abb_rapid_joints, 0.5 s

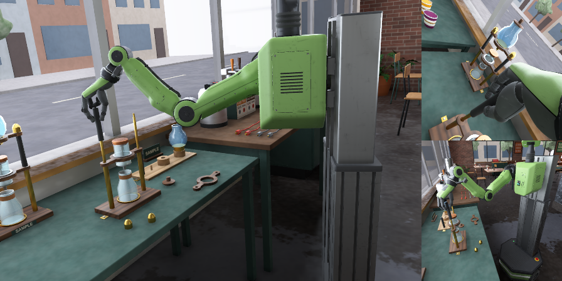R joints 60 -7 79 -102 -11, 685 -85 359, 2 -5 -100, 97 25 1, 12, tips 15 33 124, 24 61 125, 6 61 125, -10 42 59. Torso joints 660. Base. Camera 72 1012 595, 19 -94 -28, -98 -18 -7
MoveAbsJ [59.8,-7.2,79.2,-102.0,-10.6], vmax, fine, tool0;
g_MoveTo 12.3;
Set_thumb [15.0,33.5,124.0];
Set_index [24.0,60.9,125.0];
Set_middle [5.7,60.6,125.0];
Set_ring [-10.1,42.1,58.9];
Set_torso [659.9];
Set_base [0.0,0.0,0.0];

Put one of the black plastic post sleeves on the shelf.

MoveAbsJ [52.0,-7.2,80.1,-95.0,-11.9], vmax, fine, tool0;
g_MoveTo 0.0;
Set_thumb [14.7,38.8,122.5];
Set_index [23.6,59.2,124.3];
Set_middle [6.0,56.2,123.9];
